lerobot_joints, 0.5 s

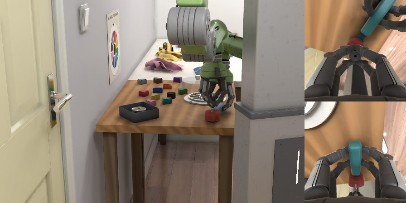R joints -18 3 47 45 55 -128 -172, 481 -27 21, -17 11 -98, -55 -84 0, 20, tips 19 -18 146, 18 19 146, -18 19 145, -18 -18 145. L joints -28 -45 96 44 39 -118 157, 383 37 75, 0 0 -100, -2 -100 0, 0, tips 19 6 146, 18 -7 146, -18 -5 146, -18 6 146. Torso joints 743. Base. Camera -1298 652 591, 94 -22 -28, -23 -97 -2
{"right_j1.pos": -17.8, "right_j2.pos": 2.6, "right_j3.pos": 46.7, "right_j4.pos": 45.3, "right_j5.pos": 54.9, "right_j6.pos": -127.7, "right_j7.pos": -171.9, "right_grip.pos": 16, "right_thumb_x.pos": 18.5, "right_thumb_y.pos": -17.6, "right_thumb_z.pos": 145.8, "right_index_x.pos": 18.4, "right_index_y.pos": 18.8, "right_index_z.pos": 145.9, "right_middle_x.pos": -18.4, "right_middle_y.pos": 18.7, "right_middle_z.pos": 145.5, "right_ring_x.pos": -18.4, "right_ring_y.pos": -17.6, "right_ring_z.pos": 145.4, "left_j1.pos": -28.3, "left_j2.pos": -45.1, "left_j3.pos": 96.4, "left_j4.pos": 44.3, "left_j5.pos": 39.4, "left_j6.pos": -117.7, "left_j7.pos": 156.8, "left_grip.pos": 0, "left_thumb_x.pos": 19.1, "left_thumb_y.pos": 5.6, "left_thumb_z.pos": 146.0, "left_index_x.pos": 18.4, "left_index_y.pos": -6.5, "left_index_z.pos": 146.2, "left_middle_x.pos": -18.4, "left_middle_y.pos": -5.0, "left_middle_z.pos": 146.0, "left_ring_x.pos": -18.4, "left_ring_y.pos": 6.3, "left_ring_z.pos": 145.9, "t1.pos": 743.1, "forward.pos": 0.0, "left.pos": 0.0, "turn_left.pos": 0.0}

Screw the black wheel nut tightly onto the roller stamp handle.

{"right_j1.pos": -17.8, "right_j2.pos": 2.6, "right_j3.pos": 46.8, "right_j4.pos": 45.2, "right_j5.pos": 55.1, "right_j6.pos": -127.9, "right_j7.pos": -171.8, "right_grip.pos": 4, "right_thumb_x.pos": 18.5, "right_thumb_y.pos": 14.5, "right_thumb_z.pos": 128.8, "right_index_x.pos": 19.4, "right_index_y.pos": -27.2, "right_index_z.pos": 115.9, "right_middle_x.pos": -17.4, "right_middle_y.pos": -28.3, "right_middle_z.pos": 111.5, "right_ring_x.pos": -17.4, "right_ring_y.pos": 28.4, "right_ring_z.pos": 112.4, "left_j1.pos": -28.1, "left_j2.pos": -44.8, "left_j3.pos": 96.1, "left_j4.pos": 43.7, "left_j5.pos": 39.2, "left_j6.pos": -117.1, "left_j7.pos": 158.6, "left_grip.pos": 0, "left_thumb_x.pos": 18.2, "left_thumb_y.pos": -2.4, "left_thumb_z.pos": 141.8, "left_index_x.pos": 18.4, "left_index_y.pos": 6.3, "left_index_z.pos": 139.7, "left_middle_x.pos": -18.4, "left_middle_y.pos": 7.2, "left_middle_z.pos": 140.1, "left_ring_x.pos": -18.4, "left_ring_y.pos": -5.8, "left_ring_z.pos": 140.2, "t1.pos": 743.1, "forward.pos": 0.1, "left.pos": 0.0, "turn_left.pos": 0.0}
